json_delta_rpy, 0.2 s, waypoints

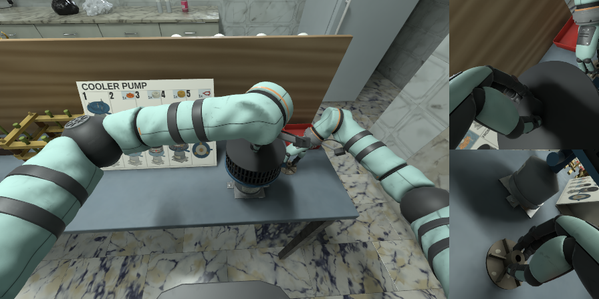R 530 -256 23, 0 0 -100, -10 99 0, 14, tips 13 26 104, 20 53 105, 5 51 105. L 459 -98 208, 2 -1 -100, -99 17 -2, 21, tips 13 -24 104, 20 -58 106, 6 -58 105. Base. Head -2 41. Camera 147 -4 552, 65 -3 -76, -4 -100 1

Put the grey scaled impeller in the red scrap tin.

{"right": {"position": {"x": 1.3, "y": -0.7, "z": -0.2}, "grip": 0.00, "thumb": {"thumb_x": 1.5, "thumb_y": 15.0, "thumb_z": -5.0}, "index": {"index_x": -2.2, "index_y": -9.1, "index_z": -3.0}, "middle": {"middle_x": -0.3, "middle_y": -6.1, "middle_z": -2.8}}, "left": {"position": {"x": 0.3, "y": 0.0, "z": 0.1}, "rotation": {"roll": 0.2, "pitch": 0.1, "yaw": -0.1}, "grip": 0.08, "thumb": {"thumb_x": 4.5, "thumb_y": -36.2, "thumb_z": -18.6}, "index": {"index_x": -3.0, "index_y": 21.1, "index_z": -7.2}, "middle": {"middle_x": -1.3, "middle_y": 19.8, "middle_z": -9.0}}}
